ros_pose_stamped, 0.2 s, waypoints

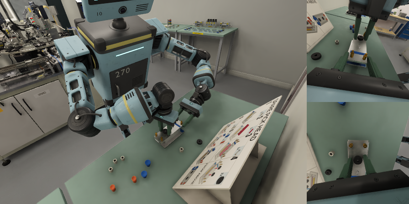R 477 -81 913, 1 0 -100, -96 -27 0, 32. L 475 21 898, 2 -93 -37, -100 -3 0, 54. Base. Camera 815 -382 1424, -64 48 -60, 64 76 -9
right_pose: {position: {x: 0.4765, y: -0.0808, z: 0.9130}, orientation: {x: -0.796, y: 0.605, z: -0.002, w: 0.001}}
right_gripper: {position: 0.0322}
left_pose: {position: {x: 0.4746, y: 0.0213, z: 0.8980}, orientation: {x: 0.593, y: -0.579, z: 0.401, w: 0.390}}
left_gripper: {position: 0.0542}
base: {forward: 0.0000, left: 0.0000, turn_left: 0.000}

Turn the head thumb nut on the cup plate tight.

right_pose: {position: {x: 0.4765, y: -0.0809, z: 0.9140}, orientation: {x: -0.984, y: 0.175, z: -0.002, w: 0.002}}
left_pose: {position: {x: 0.4747, y: 0.0206, z: 0.8983}, orientation: {x: 0.595, y: -0.581, z: 0.398, w: 0.387}}
left_gripper: {position: 0.0442}
base: {forward: 0.0006, left: -0.0006, turn_left: 0.000}
